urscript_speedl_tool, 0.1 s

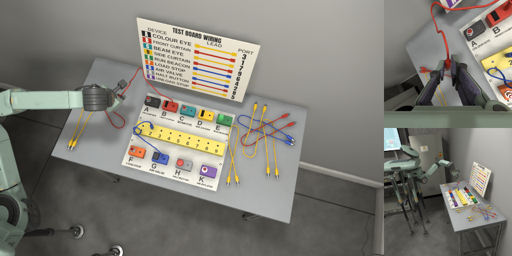R -292 1004 490, 2 89 46, 66 33 -67, 13. Base. Camera 2020, -1 94 34, 100 1 0

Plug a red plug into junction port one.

speedl(in_tool([0.014, 0.193, -0.089, 0.03, 1.22, -1.02]), a=5)
rq_move(238)
set_base([0.000, 0.000, 0.00])
